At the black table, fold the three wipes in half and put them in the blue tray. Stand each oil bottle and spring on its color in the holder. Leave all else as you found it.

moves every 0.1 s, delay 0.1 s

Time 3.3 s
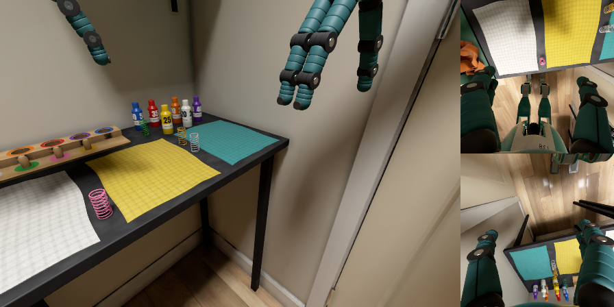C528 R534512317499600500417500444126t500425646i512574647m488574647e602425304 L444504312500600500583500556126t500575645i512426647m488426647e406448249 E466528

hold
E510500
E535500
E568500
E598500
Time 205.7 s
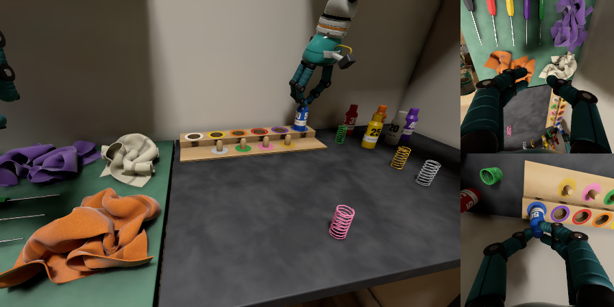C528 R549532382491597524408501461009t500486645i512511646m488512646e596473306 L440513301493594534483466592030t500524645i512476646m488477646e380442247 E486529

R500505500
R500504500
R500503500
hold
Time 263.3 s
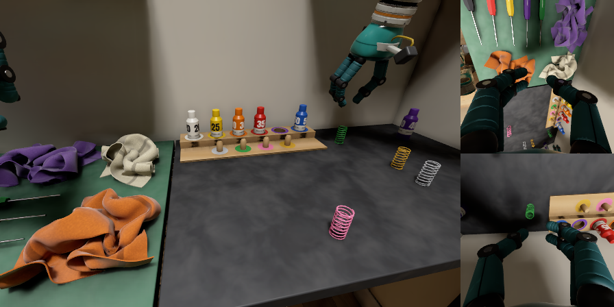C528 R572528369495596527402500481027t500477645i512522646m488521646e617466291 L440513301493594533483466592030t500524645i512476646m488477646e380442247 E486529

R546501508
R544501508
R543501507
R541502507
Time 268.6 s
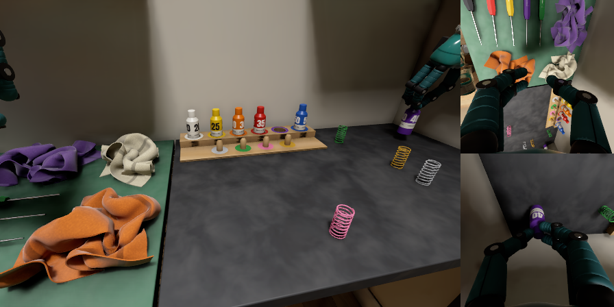C528 R617532375495596527402500481008t500486645i512511646m488513646e623466285 L440513301493594534483466592030t500524645i512476646m488477646e380441247 E486529

R478494489
R474495487499499501500
R471495486
R467496486500499500500
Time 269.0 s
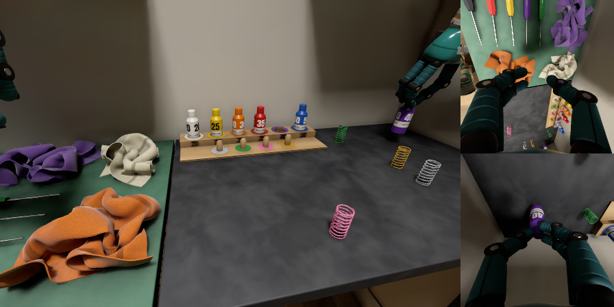C528 R608529371494596527402500480008t500486645i512511646m488513646e625463282 L440513301493594534483466592030t500524645i512476646m488477646e380441247 E486529

R465496486
R463497486500499500500
R462497488
R462498490e494499508
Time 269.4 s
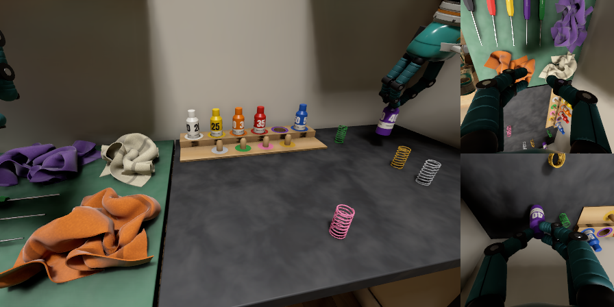C528 R593528364495596527402500479008t500486645i512511646m488513646e626461281 L440513301493594534483466592030t500524645i512476646m488477646e380441247 E486529

R463498493500499501500
R464497495500498501500
R464498496499498500500
R464498499
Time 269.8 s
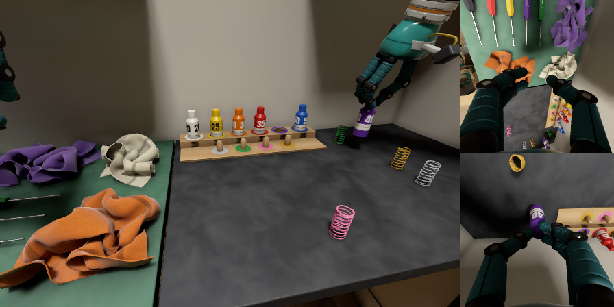C528 R576527361494596527403500478008t500486645i512511646m488513646e623462284 L440513301493594533483466592030t500524645i512476646m488477646e380442247 E486529

R465500501500499500500
R465500502
R465499505
R467500508
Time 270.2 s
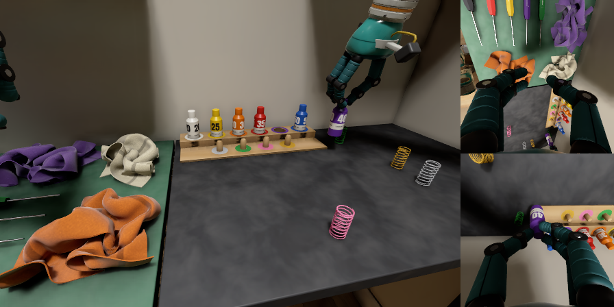C528 R561526361493596527403500476008t500486645i512511646m488513646e617466292 L440513301493594534483466592030t500524645i512476646m488477646e380442247 E486529

R468500510
R471500512
R475500514
R478500516
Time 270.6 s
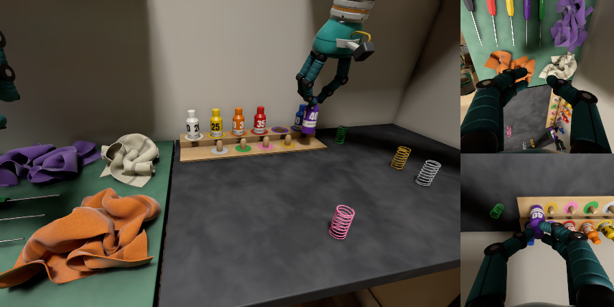C528 R547526365493596526403500476008t500486645i512511646m488513646e607471300 L440513301493594534483466592030t500524645i512476646m488477646e380442247 E486529

R480501518
R484502518
R488502517
R492503515
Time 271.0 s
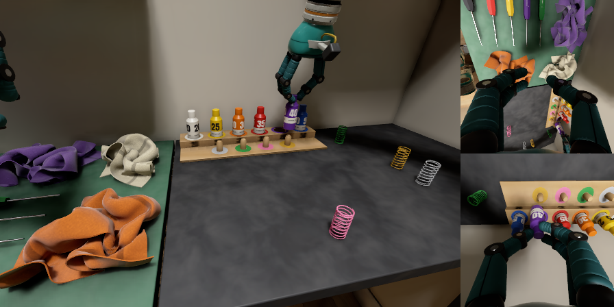C528 R538527373493596526403500476008t500486645i512511646m488513646e596473306 L440513301493594534483466592030t500524645i512476646m488477646e380442247 E486529

R494505511
R496506508
R498505506501500500500
R499503504
